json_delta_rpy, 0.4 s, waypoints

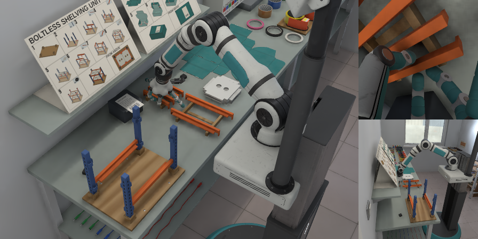R 689 -175 41, 24 -13 -96, 6 99 -12, 21, tips 0 -19 147, 113 -37 129, 11 15 147, -11 15 146, -109 -35 133. Base. Camera -273 1051 1417, 41 -59 -70, -82 -57 1

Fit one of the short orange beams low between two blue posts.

{"arm": {"position": {"x": -0.4, "y": 0.5, "z": -0.2}, "grip": 0.07, "thumb": {"thumb_x": 0.0, "thumb_y": 5.0, "thumb_z": 0.0}, "index": {"index_x": 0.1, "index_y": -0.1, "index_z": -0.1}, "middle": {"middle_x": -4.2, "middle_y": -5.2, "middle_z": 0.1}, "ring": {"ring_x": 3.0, "ring_y": -4.0, "ring_z": 0.0}, "little": {"little_x": -3.1, "little_y": -1.3, "little_z": -3.1}}}
